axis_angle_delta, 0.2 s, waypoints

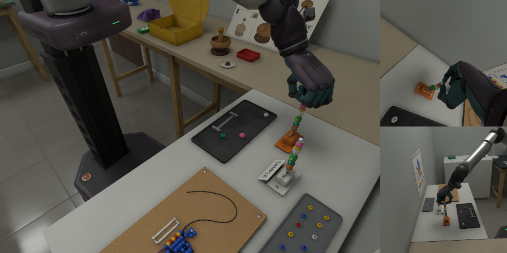R 776 146 137, 0 0 -100, 99 -15 0, 1, tips 18 34 106, 19 56 108, 6 44 70, -10 41 62, -21 40 56. Camera 842 -355 477, -48 55 -68, 78 63 -4

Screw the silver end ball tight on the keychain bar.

position: 0.0 0.1 -0.1; rotation: -0.44 0.80 0.41 0.1; gripper: 0.4; thumb: 0.1 -0.2 -0.1; index: -0.1 0.4 -0.1; middle: 0.0 0.0 0.0; ring: 0.0 0.0 -0.1; little: 0.0 0.0 0.0
